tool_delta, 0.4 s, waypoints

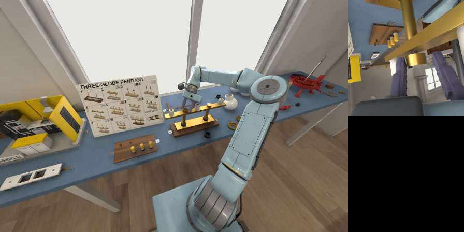R 51 406 494, -40 71 -58, 82 0 -57, 36. Base. Camera 1430, 0 69 72, 100 0 0

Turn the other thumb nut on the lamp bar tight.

R499497505497550494500 B500500500
